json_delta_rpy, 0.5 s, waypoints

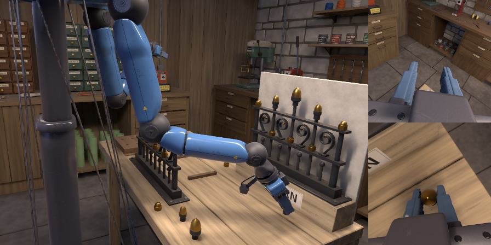R 522 -481 79, 53 -20 -83, -35 -94 1, 26. L 493 496 525, 79 54 -29, 57 -82 0, 40. Base. Camera -177 -1058 573, 46 85 -25, 89 -46 3

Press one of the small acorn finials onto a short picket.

{"right": {"position": {"x": -0.5, "y": 8.0, "z": 3.8}, "rotation": {"roll": 0.3, "pitch": -0.2, "yaw": 0.3}, "grip": 0.00}, "left": {"position": {"x": -0.7, "y": 0.1, "z": 0.6}}, "base": {"forward": -0.5, "left": 0.4, "turn_left": 0.0}}
